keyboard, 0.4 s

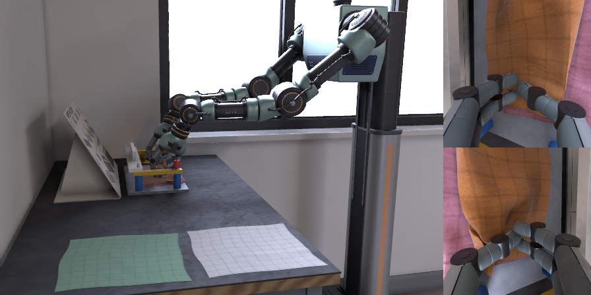R -241 382 1647, -35 88 -32, -88 -43 -21, 0, tips 0 -4 142, 12 4 144, -12 4 144. L -206 381 1492, -46 88 11, 88 43 21, 0, tips 0 8 144, 12 -6 145, -12 -6 145. Base. Camera 426, 0 19 98, 100 -1 0

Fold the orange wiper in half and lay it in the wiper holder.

R> a1 f1 z3 thumb 0 -1 1 index 0 2 0 middle 0 2 0 L> z3
